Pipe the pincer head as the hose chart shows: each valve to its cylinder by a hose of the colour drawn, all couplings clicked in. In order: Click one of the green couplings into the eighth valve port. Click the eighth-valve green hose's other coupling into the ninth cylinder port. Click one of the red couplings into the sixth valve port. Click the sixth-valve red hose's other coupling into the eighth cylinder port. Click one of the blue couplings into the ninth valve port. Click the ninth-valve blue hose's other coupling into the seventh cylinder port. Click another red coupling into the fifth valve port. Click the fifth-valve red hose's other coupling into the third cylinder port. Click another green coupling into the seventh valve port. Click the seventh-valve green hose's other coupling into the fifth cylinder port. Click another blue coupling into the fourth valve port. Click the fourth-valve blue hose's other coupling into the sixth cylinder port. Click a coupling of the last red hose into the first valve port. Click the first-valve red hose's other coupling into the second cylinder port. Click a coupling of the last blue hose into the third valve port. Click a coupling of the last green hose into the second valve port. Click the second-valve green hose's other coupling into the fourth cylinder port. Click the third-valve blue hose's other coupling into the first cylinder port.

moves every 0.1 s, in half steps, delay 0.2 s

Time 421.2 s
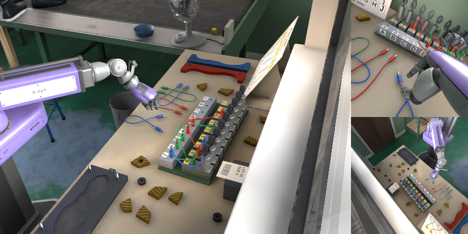C538 R464725562513596525584502446009t515528622i515567623m506537587r492531579l482532570e409676550

R493502504516552480500
R488504503515550478500
R485506499515548476500
R481506498513544474500
R479506497513540474500
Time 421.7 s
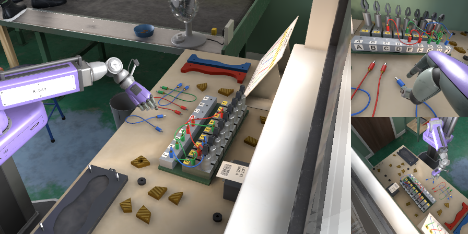C538 R463726563544586525550500413009t515528622i515567623m506537587r492531579l482532570e404682559

R478508495511536475500
R478508493507532478500
R479512490504526483500
R483514490503518487500
R490510492502510491500
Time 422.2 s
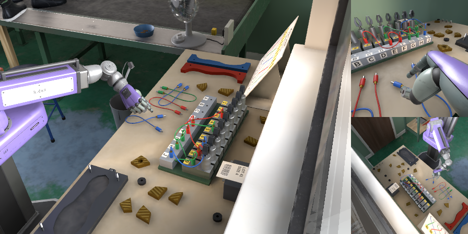C538 R459728562565574516524500403009t515528622i515567623m506537587r492531579l482532570e397689565

R495502495
hold
hold
hold
hold
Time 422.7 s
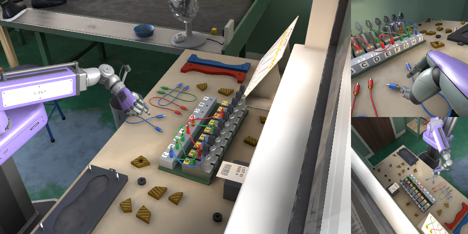C538 R458729560570571513518500402009t515528622i515567623m506537587r492531579l482532570e396691565

hold
R500500498
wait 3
R530514503492498500500
R555528508485498497500
R558536509
R541530507496498499500t500502500i500498500
R525526502i500497500
R515522501t501507498i501492499m500499498r500500498l500500499
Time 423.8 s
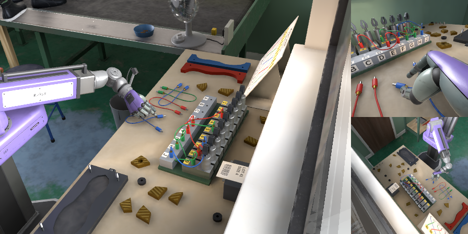C538 R467735562570571508519493402009t515528622i515567623m506537587r492531579l482532570e405698569

R506522501t500502500i500498500m500499500r500500499l500500501
R500520500t501505499i501495499m500500499r500500499l501500500
Rt497498501i499503500m500500501l500500501
R501512498t496495501i500501500
Rt495501500i500495499m500500499
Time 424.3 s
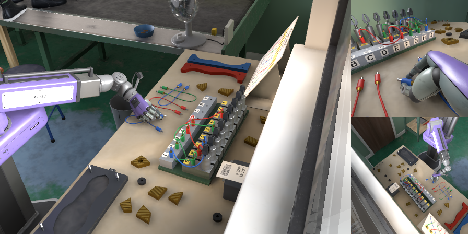C538 R469740562570571509520493402000t520534621i516562622m506536586r492531578l483532569e407702569

Rt496507498i501489498m500498496r500499496l500499498
Rt497511496i502484496l501499496
Rt497511496m500498496r500499496
Rt497512496i503484495m501498496r500499496l501499496
Ri502485495m501498496r500499496l501499496
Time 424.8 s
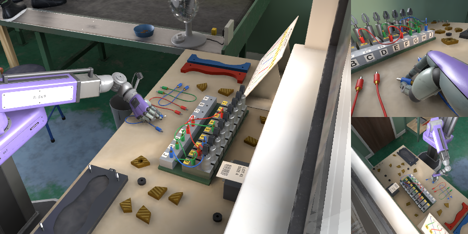C538 R469740562570571508519492402000t520535620i517559622m506534583r492530575l484531566e407702569

Rt496513496m500499496r500499496
Rm500499496r500499496l500499496
Ri502484495m500499496r500499496l500500497
Rm500499496r500499496
R502506500m500499496r500499496l500501499
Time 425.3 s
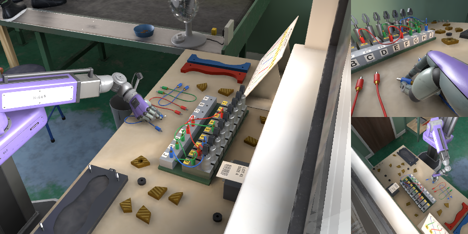C538 R469740562570570509520492402000t520536620i517560622m507532577r492529570l484530560e407702569

R502504500
R502500500m500500497r500500496l500501499
R502490500
R502474500
R500456498t498510497i502486496m500501498r500501497
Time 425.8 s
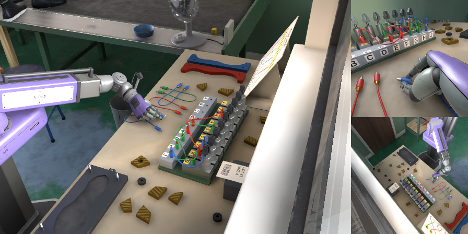C538 R469739562570571509519493402000t518536621i516559622m507531572r492528566l484531557e407701569

R500442498494496501500t499507498i501491498
R501438498487488505500t500507498i501493498m500501500r499501498
R508440498476478510500m500501502l500499502
R507450496470474511500r499501499
R505472497479482507500i501493498m500500502l500500503
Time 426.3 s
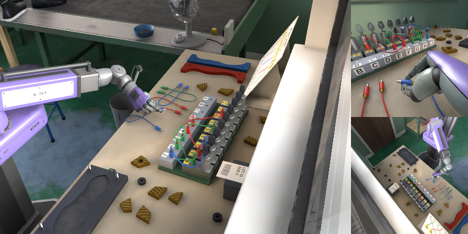C538 R470728562568573508525487404000t515533622i516557621m507532570r492529565l484532557e407691568

R501488498492492502500t500509497m500500501l500500502
R500498498
Rt500508498r500500499
Rt501508498m500500501
Rl501500502
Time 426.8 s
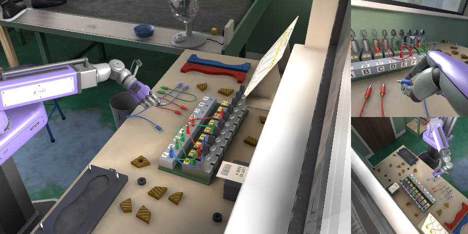C538 R471723562564577506536477409000t515533622i516558621m507533572r492529566l483531558e406688567

R500494498496496501500
R505482497483484506500
R513470495468472514500
R517468494461464517500
R519470494459460518500
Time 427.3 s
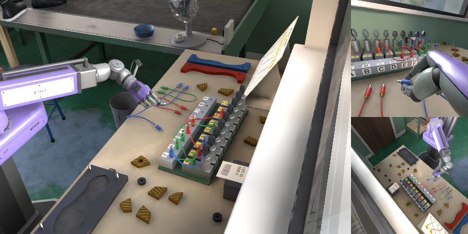C538 R471721562561579505543472414000t515533622i516558621m507533573r492529566l483531559e407686566

R521474493459460516500t501510497i501491498m500500499r500500498l501500501
R523478493459462516500t502512496i502490497m500500498r500500497l501500500
R526480490459462516500t502513495i502488496l501500499
R528482489460462515500t502514495i502486496m500500498
R532482486460462515500t502516494i502485495
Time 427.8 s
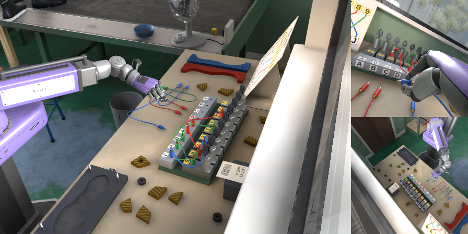C538 R477715560548587492572455447000t515534622i517558621m507533572r492529566l483531558e410681561

R534486488459462516500i503484495
R536486486459462516500m500500499
R538488485459462516500
R541490480459460516500
R543492480460462515500
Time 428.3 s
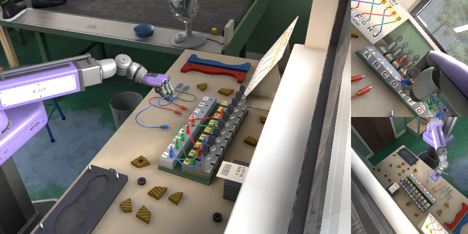C538 R485711556541588475589456491000t515533622i518556621m507533570r492529565l483531557e418676555

R546494479460462515500
R546498479459462516500
R546506479459460516500
R544510479460462515500t503518493i501487495
R543516480464466514500
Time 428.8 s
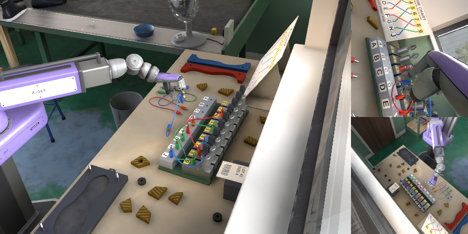C538 R497710551540581457590474535000t515533622i518556621m507533570r492529565l483531557e430674549

R539520481468470514500
R533528482476476510500
R529532485483484506500
R524534488491492504500
R516530490t502513495i501492497r500500498
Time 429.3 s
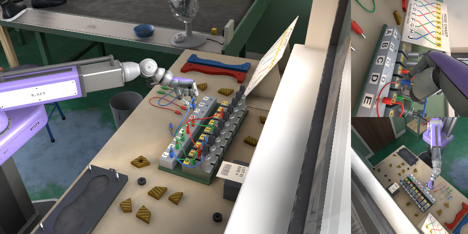C538 R507716546544572447579497561000t516533622i517556621m507533570r492529565l483531557e442677545

R506518492t501509497i500496499
Rt502510497m500500501r499500499l500500501
Rm500500502l500500502
Rm500500503
hold
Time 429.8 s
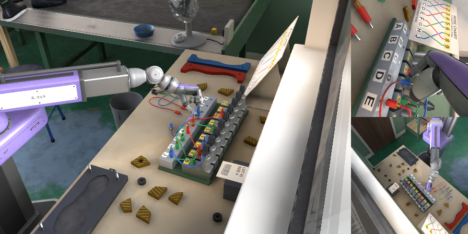C538 R510721545544572446578500563000t516533622i516557621m507533571r492529565l483531557e444680544

hold
Rt500509497r500501500l501500502
R498496500
hold
hold
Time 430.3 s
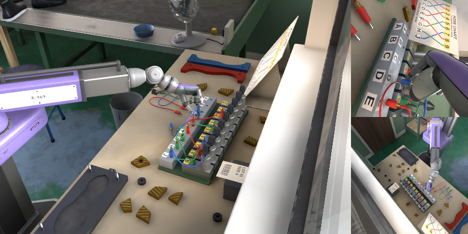C538 R510721545544572446578500563000t516533622i516558621m507533573r492529566l483531558e444680544

R498498499500500498500
R496504499496500493500
R494508501493500489500
R494510501494500491500
R498508500
